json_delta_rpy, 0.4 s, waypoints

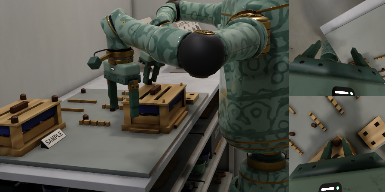R 409 -189 134, 27 -22 -94, -64 -77 0, 32. L 400 336 180, 0 0 -100, 65 -76 0, 96. Base. Camera 165 1401 500, 16 -95 -26, -99 -15 -5

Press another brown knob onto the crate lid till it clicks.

{"right": {"position": {"x": 41.7, "y": -30.3, "z": 18.5}, "rotation": {"roll": 0.2, "pitch": 0.0, "yaw": 0.1}}, "left": {"position": {"x": 0.0, "y": -0.1, "z": -0.2}, "rotation": {"roll": 0.0, "pitch": -0.4, "yaw": 0.1}}, "base": {"forward": -0.1, "left": 0.4, "turn_left": 0.0}}
